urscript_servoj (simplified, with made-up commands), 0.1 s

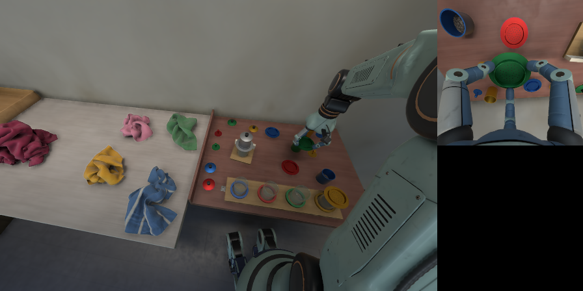R joints 27 11 104 6 55 -70, 395 -197 948, 1 0 -100, 76 65 0, 64, tips 0 -39 146, 35 20 147, -35 20 147. Torso joints 185. Base. Camera 51 203 1426, 60 -6 -80, -10 -100 0
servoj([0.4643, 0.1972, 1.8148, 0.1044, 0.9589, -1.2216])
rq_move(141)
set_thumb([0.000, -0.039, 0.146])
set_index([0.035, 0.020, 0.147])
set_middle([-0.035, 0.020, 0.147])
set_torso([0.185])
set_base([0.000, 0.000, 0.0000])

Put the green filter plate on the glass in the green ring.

servoj([0.4785, 0.0778, 2.0016, 0.1102, 0.9027, -1.2454])
rq_move(167)
set_thumb([0.000, -0.029, 0.144])
set_index([0.022, 0.013, 0.144])
set_middle([-0.023, 0.013, 0.144])
